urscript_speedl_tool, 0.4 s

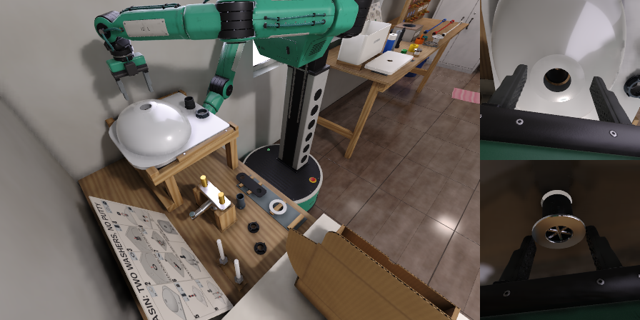R -369 508 720, -30 -90 -32, -74 0 67, 62. L -384 375 742, 0 100 0, 80 0 60, 78. Base. Camera 751, -3 70 71, 100 5 0

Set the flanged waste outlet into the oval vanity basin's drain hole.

speedl(in_tool([0.007, 0.000, 0.018, 0.00, 0.00, 0.00]), a=5) # right
rq_move(140) # right
speedl(in_tool([0.000, 0.000, 0.000, 0.00, 0.00, 0.00]), a=5) # left
rq_move(75) # left
set_base([0.000, 0.000, 0.000])
